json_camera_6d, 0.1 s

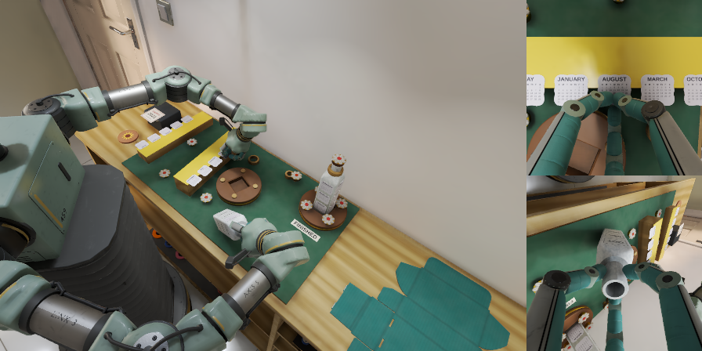R -52 150 801, -41 0 91, -2 -100 -1, 23, tips 0 -19 146, 16 10 146, -17 11 146. L -134 -88 1143, -45 34 83, 14 -88 45, 4, tips 0 6 147, 8 -5 148, -13 -7 147. Base. Camera 898, 4 -66 -75
{"right": {"position": [-0.052, 0.150, 0.801], "rotation": [-0.912, 0.021, -0.410, -0.019, -1.000, -0.010], "gripper": 0.023, "thumb": [0.000, -0.019, 0.146], "index": [0.016, 0.010, 0.146], "middle": [-0.017, 0.011, 0.146]}, "left": {"position": [-0.134, -0.088, 1.143], "rotation": [-0.883, -0.318, -0.345, 0.144, -0.884, 0.445], "gripper": 0.004, "thumb": [0.000, 0.006, 0.147], "index": [0.008, -0.005, 0.148], "middle": [-0.013, -0.007, 0.147]}, "base": [0.000, 0.000, 0.000]}

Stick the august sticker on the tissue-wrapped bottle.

{"right": {"position": [-0.052, 0.150, 0.802], "rotation": [-0.911, 0.021, -0.412, -0.019, -1.000, -0.009], "gripper": 0.008, "thumb": [0.002, 0.000, 0.136], "index": [-0.008, -0.003, 0.130], "middle": [0.008, -0.001, 0.131]}, "left": {"position": [-0.134, -0.088, 1.142], "rotation": [-0.882, -0.322, -0.344, 0.144, -0.879, 0.454], "gripper": 0.000, "thumb": [0.000, 0.001, 0.145], "index": [0.003, -0.002, 0.144], "middle": [-0.007, -0.004, 0.145]}, "base": [0.000, 0.000, 0.000]}
